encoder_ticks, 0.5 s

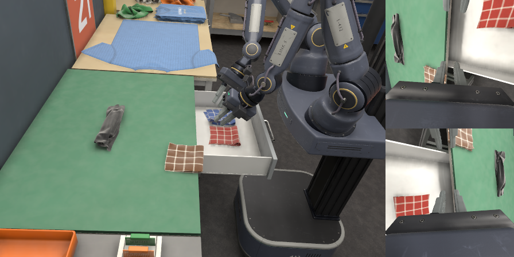R joints -2 48 21 128 26 -28 -119, 429 10 822, 49 44 -75, 84 2 55, 18. L joints -42 44 -41 135 -23 -24 -57, 427 128 823, 55 -15 -82, -83 -1 -55, 18. Torso joints 475. Base. Camera 554 986 1443, -3 -79 -61, -100 -2 7
2029,2589,2284,3507,2346,1730,690,18,1566,2545,1586,3589,1790,1770,1403,18,475,0,0,2048

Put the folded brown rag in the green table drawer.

2029,2615,2304,3495,2307,1674,700,18,1567,2557,1547,3597,1800,1708,1375,18,475,0,0,2048
